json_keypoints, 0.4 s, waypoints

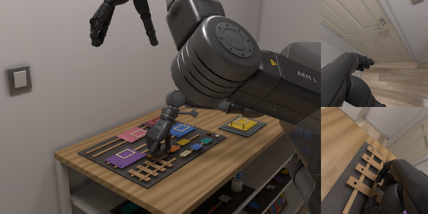R 430 -319 36, 0 0 -100, 58 82 0, 19, tips 17 23 106, 17 70 107, 6 44 74, -10 40 66, -22 39 60. L 468 81 530, 0 0 -100, -100 0 0, 96, tips 15 12 123, 21 -106 124, 4 -106 125, -13 -107 122, -28 -104 102. Base. Camera 331 787 646, 8 -93 -35, -100 -9 0
{"right": {"points": [429.1, -319.1, 155.8, 418.4, -335.2, 35.8, 440.6, -303.7, 35.8], "thumb": [16.6, 23.5, 106.3], "index": [17.2, 70.4, 107.3], "middle": [6.0, 43.6, 74.4], "ring": [-9.7, 40.4, 66.0], "little": [-21.6, 39.3, 59.9]}, "left": {"points": [468.3, 81.4, 650.2, 409.9, 81.3, 530.4, 525.9, 81.4, 530.0], "thumb": [15.1, 12.0, 123.1], "index": [21.1, -105.7, 124.2], "middle": [4.0, -106.2, 125.3], "ring": [-12.5, -106.9, 121.5], "little": [-28.1, -104.4, 102.2]}, "base": [0.0, 0.0, 0.000]}

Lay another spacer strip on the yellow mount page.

{"right": {"points": [424.5, -312.9, 131.2, 413.5, -328.8, 11.3, 435.7, -297.3, 11.2], "thumb": [16.7, 23.4, 106.3], "index": [17.2, 70.5, 107.3], "middle": [6.0, 43.6, 74.5], "ring": [-9.8, 40.4, 66.6], "little": [-21.4, 39.3, 60.0]}, "left": {"points": [468.2, 81.5, 650.2, 410.0, 81.4, 530.3, 526.0, 81.4, 530.1]}, "base": [0.1, 0.0, 0.000]}
